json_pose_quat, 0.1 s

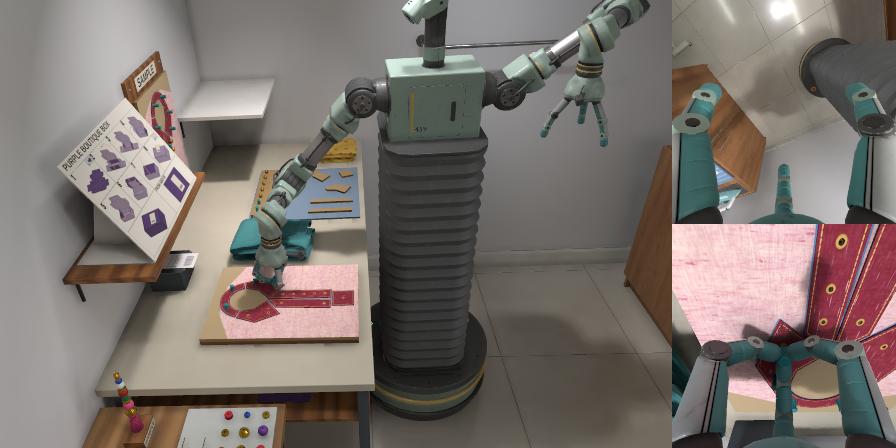R 329 -515 35, 0 -9 -100, 85 -53 4, 7, tips 0 -13 131, 11 6 131, -9 5 131. L 308 331 481, 0 0 -100, 0 -100 0, 142, tips 0 82 147, 71 -41 147, -71 -41 147. Base. Camera 1600 -279 1073, -84 -2 -55, 1 100 -5
{"right": {"position": [0.329, -0.515, 0.035], "rotation": [0.038, 0.873, 0.486, -0.022], "gripper": 0.007, "thumb": [0.000, -0.013, 0.131], "index": [0.011, 0.006, 0.131], "middle": [-0.009, 0.005, 0.131]}, "left": {"position": [0.308, 0.331, 0.481], "rotation": [0.001, 1.000, 0.000, -0.001], "gripper": 0.142, "thumb": [0.000, 0.082, 0.147], "index": [0.071, -0.041, 0.147], "middle": [-0.071, -0.041, 0.147]}, "base": [0.000, 0.000, 0.000]}

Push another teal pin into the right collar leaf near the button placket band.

{"right": {"position": [0.329, -0.515, 0.021], "rotation": [0.037, 0.873, 0.486, -0.022], "gripper": 0.000, "thumb": [0.001, 0.002, 0.119], "index": [-0.008, -0.008, 0.111], "middle": [0.003, -0.003, 0.123]}, "left": {"position": [0.308, 0.330, 0.481]}}
